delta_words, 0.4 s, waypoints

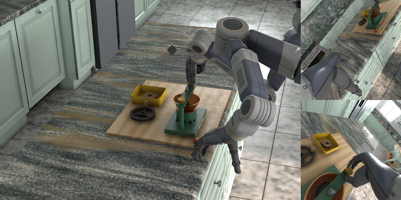R 140 824 1684, -1 100 -1, -5 1 100, 25, tips 15 28 124, 24 67 126, 6 69 126, -9 40 61, -21 40 55. L 171 781 1089, 0 100 -1, 73 0 -68, 96, tips 15 12 123, 21 -105 124, 4 -106 125, -13 -107 122, -28 -104 102. Base. Camera 1865, -1 47 88, 100 3 0

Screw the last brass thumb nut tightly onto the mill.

R right 2 ccw 43 tipright 1 open 3t500499500i500500500m500501500l501500499 L right 0 tipaway 0t500500500i500500500 B500500500
